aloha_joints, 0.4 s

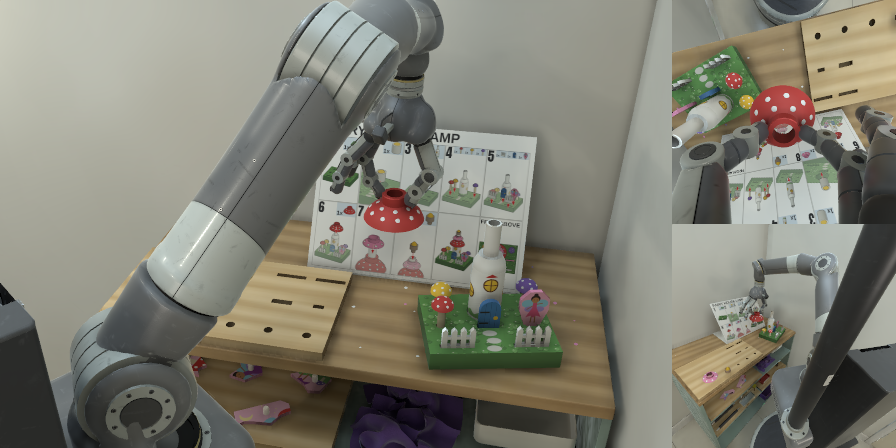R joints 20 36 54 83 -54 90 -101, 629 165 255, -1 4 -100, -34 94 4, 35, tips 0 -31 175, 30 94 176, 0 28 178, -30 102 173. Torso joints 771. Camera -173 -591 828, 57 65 -50, 75 -66 0
[0.358, 0.637, 0.946, 1.443, -0.937, 1.564, -1.771, 0.23, 0.000, -0.031, 0.175, 0.030, 0.094, 0.176, 0.000, 0.028, 0.178, -0.030, 0.102, 0.173, 0.771]

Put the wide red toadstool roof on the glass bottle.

[0.385, 0.705, 0.863, 1.186, -1.025, 1.764, -2.066, 0.13, 0.000, -0.011, 0.169, 0.030, 0.094, 0.176, 0.000, -0.001, 0.167, -0.030, 0.095, 0.176, 0.771]
